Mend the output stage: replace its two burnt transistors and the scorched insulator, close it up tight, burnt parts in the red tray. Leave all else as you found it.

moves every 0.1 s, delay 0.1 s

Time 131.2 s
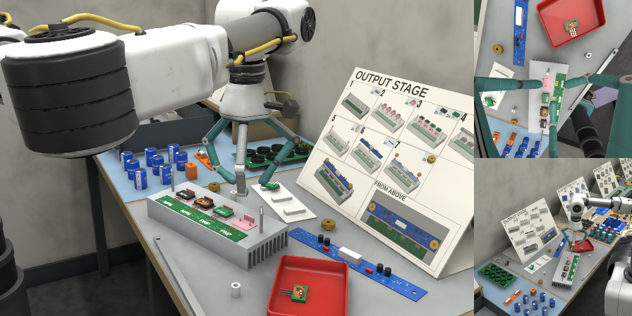C521 R503591432501600500409501458043t500471668i524514667m476514667e464524351

R462522552500477501500
R465528549501479500500
R470529540501483500500e522522526
R476527531501487500500e516516521
R485517518e508509512
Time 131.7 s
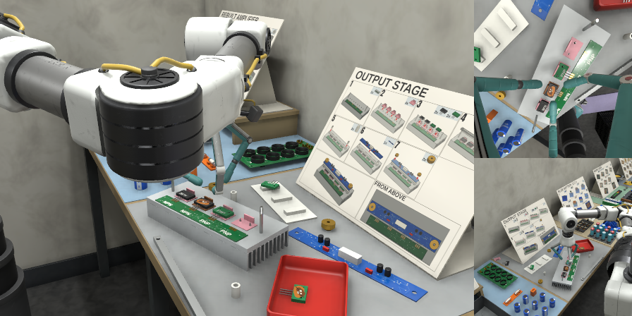C521 R488602453500600500428500431043t500471668i524514667m476514667e478536364

R493508509500497500500e503504503
Re499500498
hold
R499499500
hold
hold
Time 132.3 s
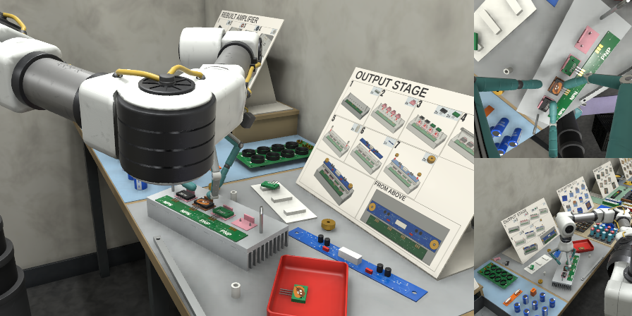C521 R485605456500600500431500428043t500471668i524515667m476514667e481539368

R498504500
R498509500500499501500
R498513501
R499512501
R499509501
R498507500
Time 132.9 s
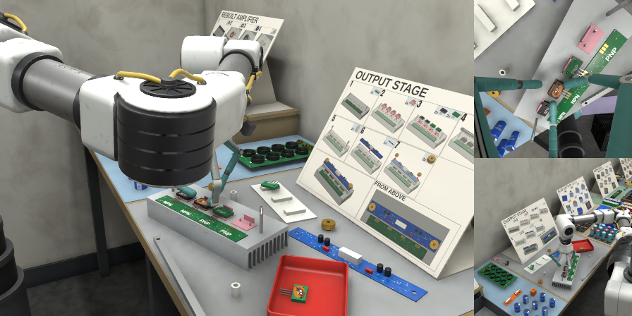C521 R485610456499600500431499427043t500471668i524514667m476514667e481540368

hold
hold
hold
Rt500503500i498498500m502498500
Rt500505500i496497500m504497500
Rt500505500
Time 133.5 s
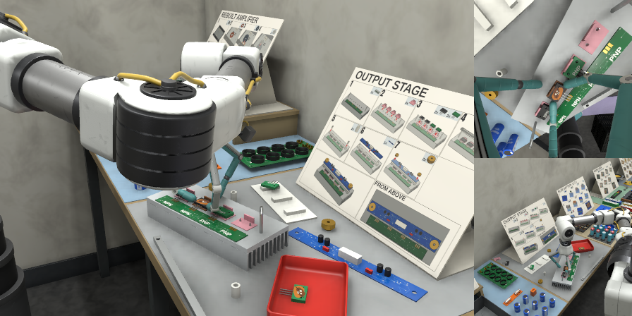C521 R485611456499600500431499427043t500472668i524514667m476514667e481540368

Rt500501499i498499499m502499499
Rt500501498i496498498m504499498
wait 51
R499498501
R499496500
R499492500
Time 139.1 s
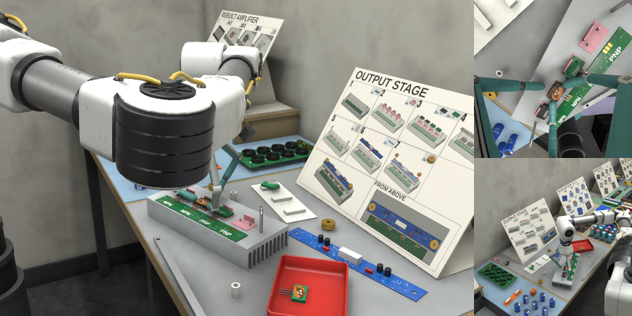C521 R485611456499600500431500427037t500477666i523513668m477513668e481540368

R499489500
R498486500
R498486500
R498489500
hold
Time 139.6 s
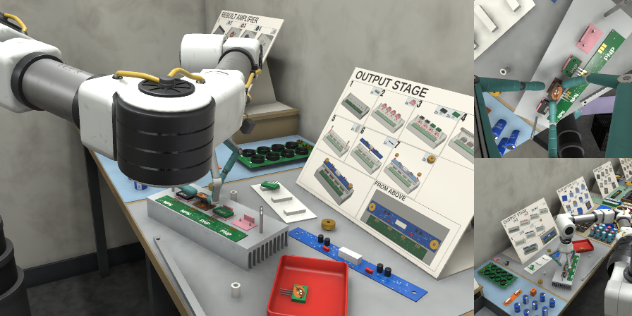C521 R485607456499600500431500427037t500477666i523512667m477512667e481539368

hold
hold
hold
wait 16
R505489492500493500500
R512479482501485500500
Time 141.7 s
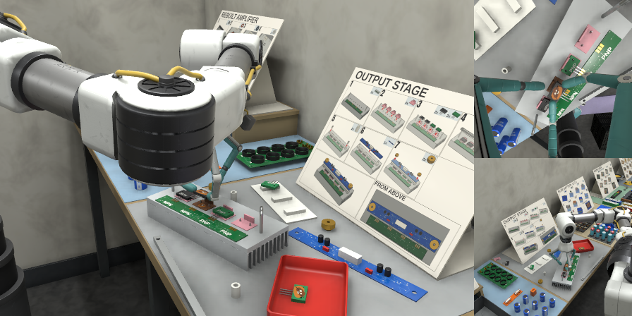C521 R485605455499600500433499426037t500477666i523512667m477512667e480539367

R522470469501474500500
R528468459500465500500
R533470453500457500500
R535476449500451500500
R537483447500447499500
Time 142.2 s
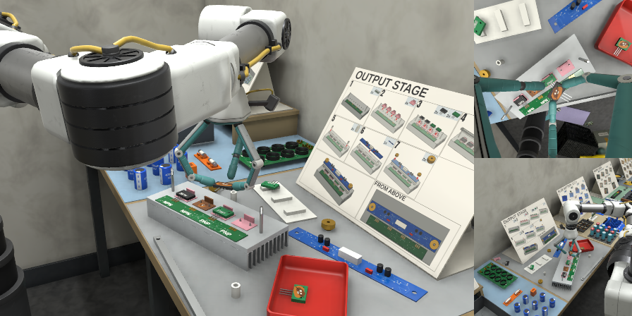C521 R498593438499600500480500402037t500477666i523512667m477512667e469528355

R538490446500445499500
R538499447500444500500e475486482
R537507447500444500500e479490486
R536517449500445499500e483494489
R534525450500447499500
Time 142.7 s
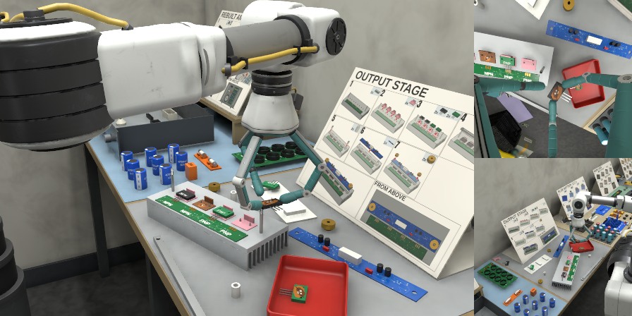C521 R514593417498600501552501415037t500477666i523512667m477512667e460522348

R531535454500450499500
R528540458500454499500
R523540467500463499500
R517535475500472499500
R510522486500484499500
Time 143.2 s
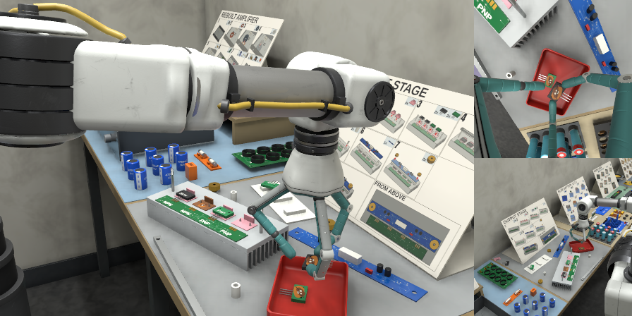C521 R527609399499600500594501467037t500477666i523512667m477512667e457520346

R504510494499492499500
hold
hold
hold
hold
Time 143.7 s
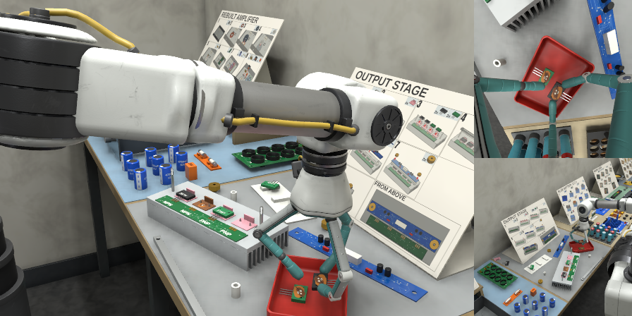C521 R529614396499600500597501477037t500477666i523512667m477512667e458521346

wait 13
R498499500
R498504499501500499500
R498509499
R498511499
R499511500
R499509500
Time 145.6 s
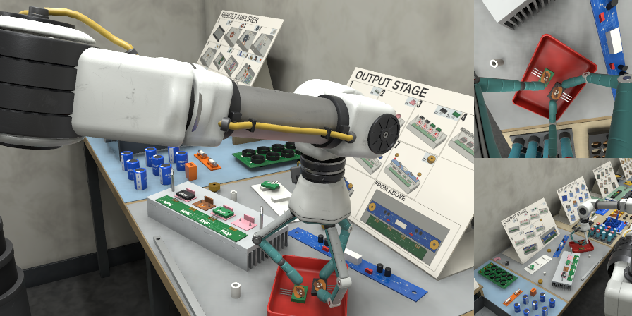C521 R529616396500600500597500477037t500477666i523512667m477512667e457521346

R499507500
Rt500499501i497500499m502499499
Rt500497501i499501499m500501499
R498499501t500496502i501502500m499502500
Rt500496501m499502500
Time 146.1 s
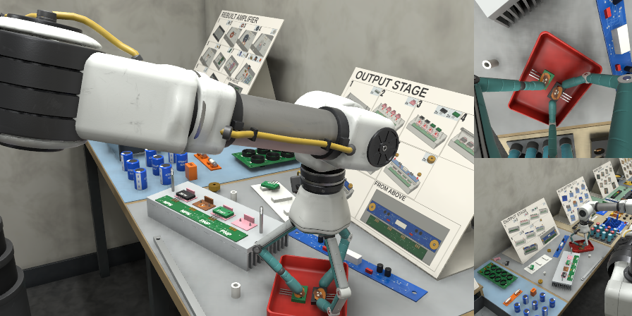C521 R529620396500600500597500477039t500475667i523512667m477513667e458521346

hold
R499498500t500499500
hold
hold
hold
R499491500
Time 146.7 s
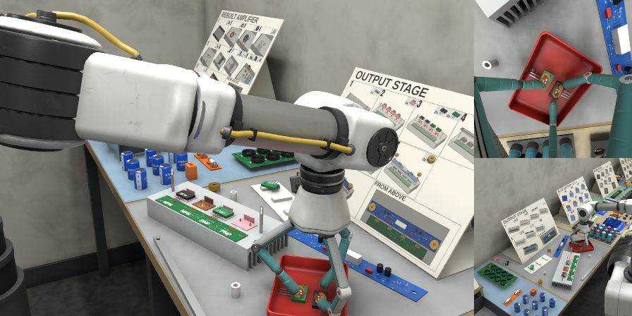C521 R529620396500600500597500477043t500472668i524514667m476514667e458521346

R498482501500499500500t500503500i498499500m502499500
R496466504500495500500t500508500i493496500m507496500
R493453509500490500500t500512500i490494500m510494500
R487447517500486500500t500502499i497499499m502499499
R481449526500483500500t500503498i496498498m504498498
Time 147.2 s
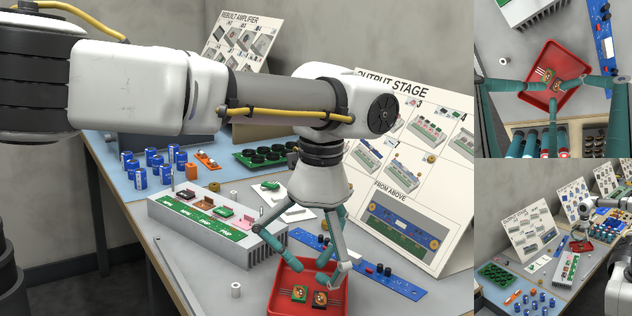C521 R528608397500600501599500484024t500482667i516509667m484509667e456520345

R475458535500481500500t500503500i497499500m503498500e502504501
R471467542500479500500t500504500i497498500m503498500
R467477547500478501500t500502499i497498499m502498499
R465484548500477501500t500500501i500500501m500500501
R464490550500477501500t500502499i498499499m503499499
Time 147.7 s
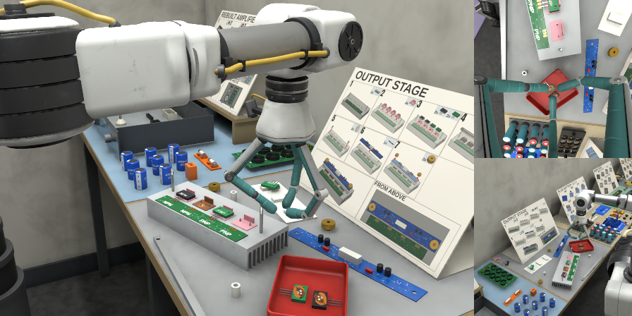C521 R517592414500600500599500514017t500485666i513507666m487507666e457520346

R464495550500477500500t500500501i501500501m500500501
R464500551500477500500m500500501
R464504550500477501500
R465510550500478501500
R466516548500479501500
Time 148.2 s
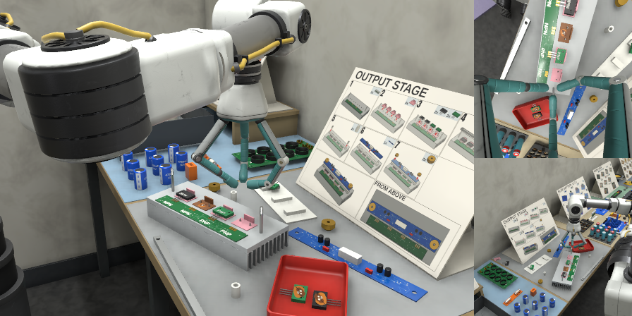C521 R501592436500600500588500548018t500485667i513507667m487508667e467526352

R467523546500481500500
R468527543501482500500e524521528
R473527536501486500500e519517523
R480523528501490500500
R488514517501494500500
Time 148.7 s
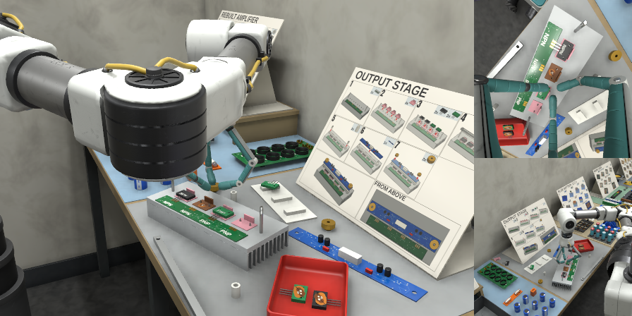C521 R488603454500600500572500569018t500485667i513507667m487508667e479536365

R493506508
R497501502500499500500
hold
hold
hold
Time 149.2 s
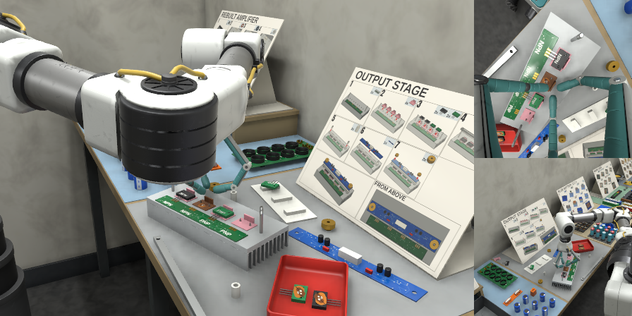C521 R486606457500600500569500572018t500485667i513507667m487508667e481539369

hold
R499503501
R499508501500499500500
R499511501
R499511501
R499508501
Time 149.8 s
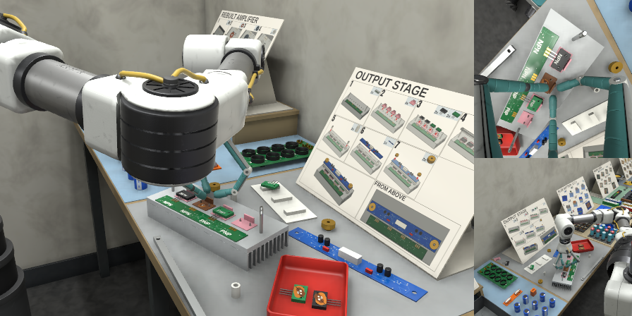C521 R486609457500600500569500573018t500485667i513507667m487508667e481539369

R499506500
R499503500
hold
hold
Rt500502500i498499500m502499500
Rt500504500i496498500m504498500
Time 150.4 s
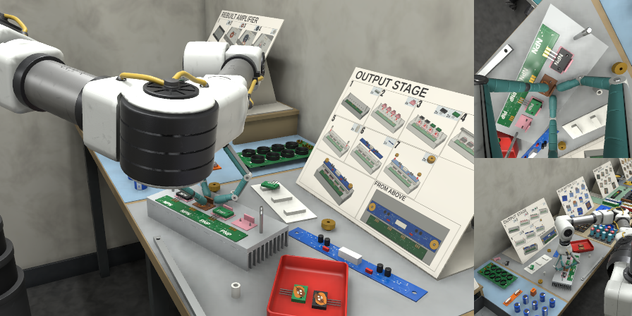C521 R486611457500600500569500573017t500485667i513507667m487507667e481540369

Rt500504500m504498500
Rt500504500i496498500m504497500
Rt500504500i496498500m504497500
Rt500504500m504497500
Rt500499500i496498500m501500500
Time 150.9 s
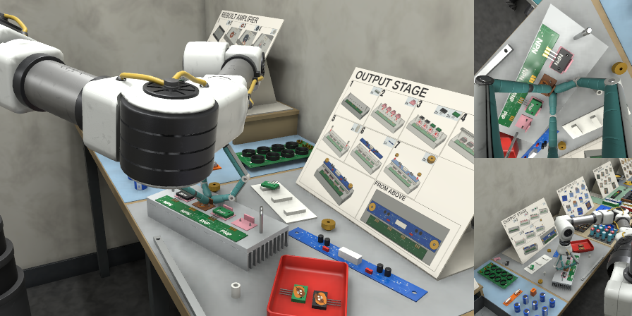C521 R486611457500600500569500573004t500491668i507504667m493504668e481540369

Rt500499500m499500500
Ri496497501
Rt500502499i499499499m502498499
Rt500503498i499498498m504498498
Ri499498498
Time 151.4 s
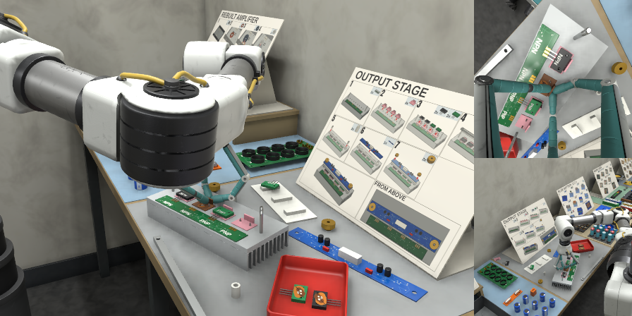C521 R486611457500600500569500573002t500490667i505504667m494504668e481540369

Rt500503499
R498494500
R498490500
R498485500
R499483501
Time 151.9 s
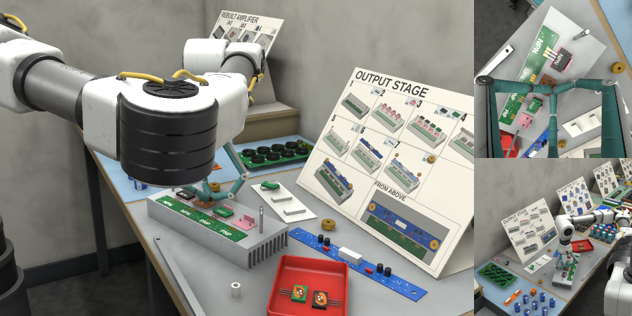C521 R486609457500600500569500573002t500491667i505504667m494504667e481540369

R499487501
hold
hold
hold
R505491492500506500500
R513482482500514500500
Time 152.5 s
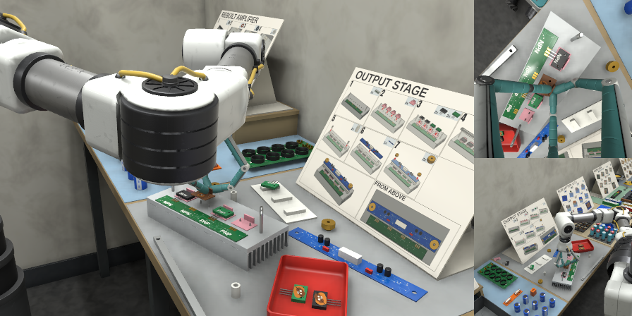C521 R486606457500600500569500573002t500491667i505504667m494504667e481539368

R522474470500524500500
R528472462500533500500
R532473456499540500500
R535476453499545500500
R536481452499548500500
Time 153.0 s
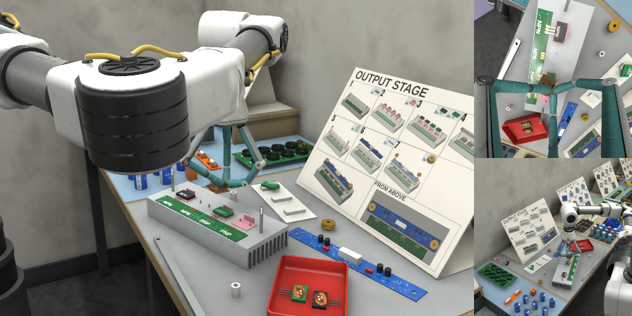C521 R498595443499600500593500536002t500491667i505504667m494504667e471530357

R536486451500550499500
R537491451499551499500
R537496451499551499500
R535509454499550499500i498499499
R532522457500548499500
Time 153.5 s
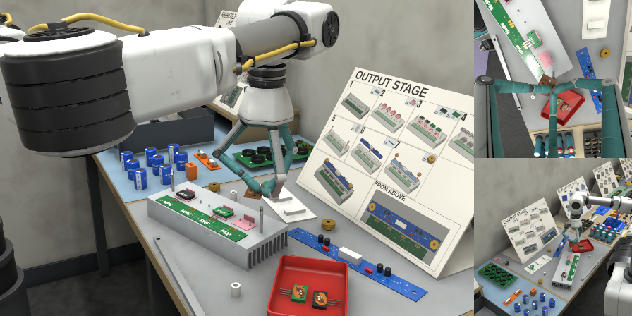C521 R515591421499600500592501461002t500491667i505504667m494504667e462523349

R526537463500545499500
R521545470500541499500e497501498
R516545478499533499500e501506500
R511538485499524499500
R505523492500513499500
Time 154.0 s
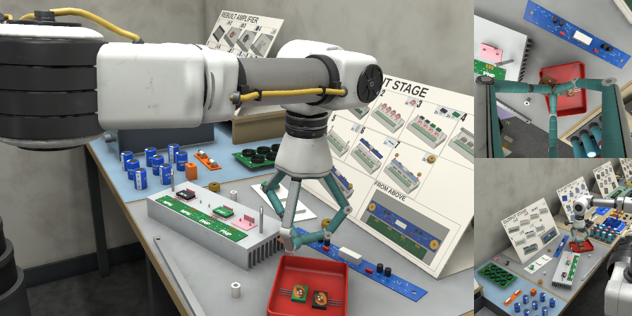C521 R526608407499600500552500415002t500491667i505504667m494504667e460523348

R501510496500506499500
hold
hold
hold
hold
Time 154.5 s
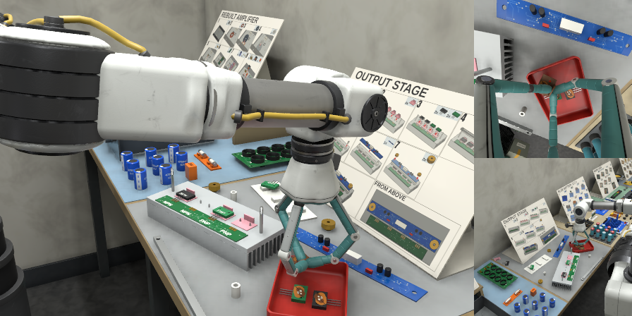C521 R527613405500600500545500411002t500491667i505504667m494504667e460523348

hold
R498505501
R498510501
R498514501
R499512501
R499510501
R499507501t500501499i498500499
